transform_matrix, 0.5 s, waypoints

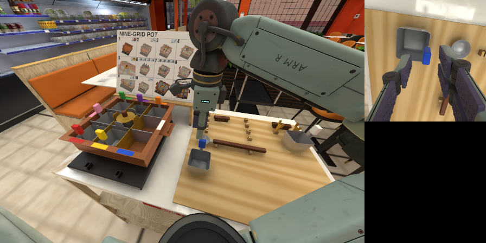R 504 77 1085, 0 1 -100, 97 25 0, 36. Base. Camera 235 31 1344, 71 27 -65, 36 -93 0
matrix: -0.250 0.968 -0.001 0.504 0.968 0.250 0.006 0.077 0.006 0.000 -1.000 1.085; gripper: 0.036
base: 0.000 0.000 0.000

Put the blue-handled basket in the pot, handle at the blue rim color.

matrix: -0.108 0.994 0.002 0.511 0.994 0.108 0.000 0.063 0.000 0.002 -1.000 1.076
